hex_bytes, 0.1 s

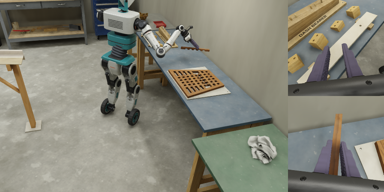R 561 973 2198, 74 67 -8, -11 0 -99, 19. L 14 1011 2772, 72 57 -39, -47 -1 -88, 29. Base. Camera 1130, 2 58 81, 100 -4 0

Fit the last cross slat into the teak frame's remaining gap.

81891786077A7FD881FFB800800800800800800C5C800800800
